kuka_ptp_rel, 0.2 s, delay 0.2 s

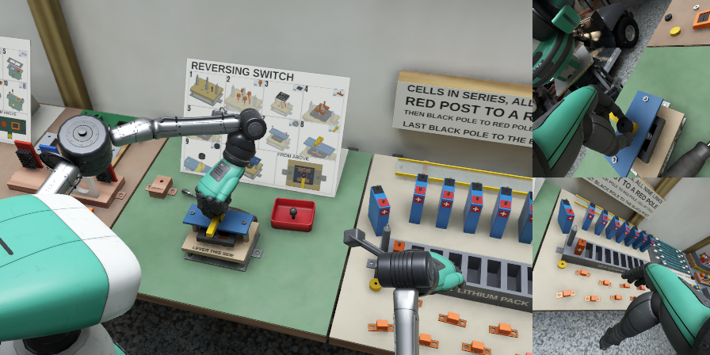R joints 73 65 -39 109 -114 89 -147, 535 -308 1069, 0 0 -100, 100 0 0, 96, tips 15 -12 123, 21 106 124, 4 106 125, -13 107 122, -28 104 102. L joints 115 24 -113 65 129 -115 -148, 501 176 979, 0 0 -100, 99 -12 0, 12, tips 15 -27 124, 15 -64 125, 6 -45 63, -10 -43 56, -22 -42 51. Torso joints 225. Base. Camera -41 -550 1926, 50 52 -69, 68 -73 -5

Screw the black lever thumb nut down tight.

R: PTP_REL {A1 0.28, A2 -0.02, A3 0.14, A4 -0.06, A5 0.14, A6 0.23, A7 -0.09}
L: PTP_REL {A1 1.22, A2 2.83, A3 -1.59, A4 0.62, A5 6.45, A6 4.88, A7 12.00}
L: GRIP(15.0)
L: SET_thumb({thumb_x 0.5, thumb_y 2.6, thumb_z 0.5})
L: SET_index({index_x 0.0, index_y -2.3, index_z 0.6})
SET_torso({t1 -1.8})
